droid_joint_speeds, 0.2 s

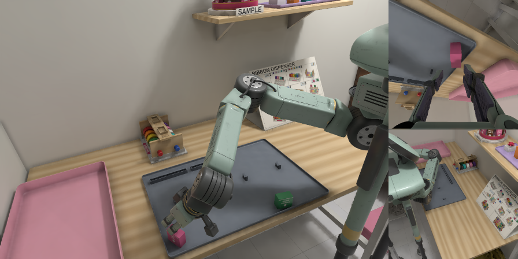R joints -47 107 -101 94 -103 95 -62, 327 589 94, 52 20 -83, -36 93 0, 45. Torso joints 619. Base. Camera -145 722 668, 79 -35 -51, -44 -89 -7

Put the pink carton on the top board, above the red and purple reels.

[-0.02, -0.02, -0.06, 0.11, -0.12, -0.10, -0.05, 0.63, 0.000, 0.000, 0.000, 0.00]
